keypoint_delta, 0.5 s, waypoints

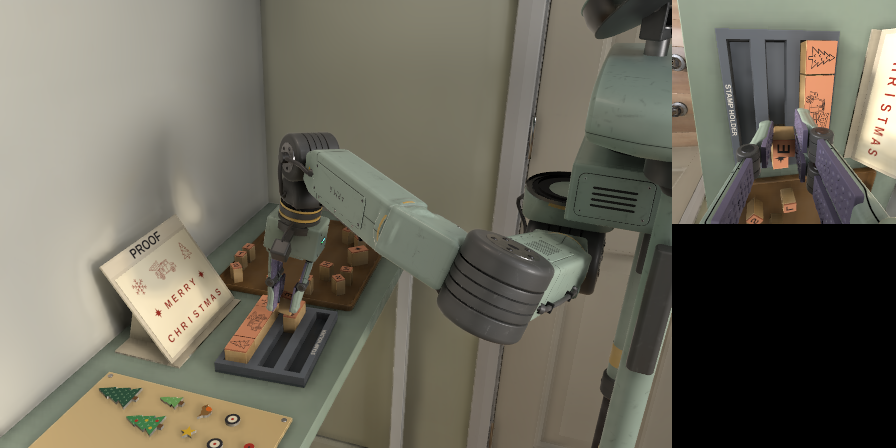R -78 544 891, -17 98 5, -95 -17 27, 21. Base. Camera 633, 0 42 91, 100 0 0

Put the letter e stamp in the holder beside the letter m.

R499530497480496506520503494 B500500500
